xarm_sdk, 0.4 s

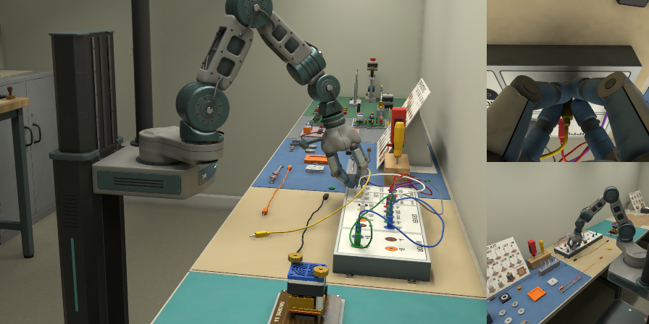R 564 63 73, 33 0 -94, 66 72 23, 5, tips 0 -7 156, 13 0 158, 0 18 157, -20 0 158. Base. Camera 617 -1551 525, -21 95 -24, 98 22 1
arm.set_servo_cartesian([563.5, 62.7, 72.8, 166.1, 13.8, 134.0])
arm.set_gripper_position(29)
arm.move_thumb(0.0, -6.9, 156.3)
arm.move_index(13.1, 0.0, 158.2)
arm.move_middle(0.0, 17.5, 157.1)
arm.move_ring(-20.4, 0.0, 157.6)
base.move(0.0, 0.0, 0.0)

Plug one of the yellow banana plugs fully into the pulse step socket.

arm.set_servo_cartesian([565.4, 62.7, 72.9, 174.3, 5.7, 135.3])
arm.set_gripper_position(0)
arm.move_thumb(0.0, -4.4, 155.0)
arm.move_index(6.9, 0.0, 155.0)
arm.move_middle(0.0, 12.8, 155.6)
arm.move_ring(-15.8, 0.0, 155.8)
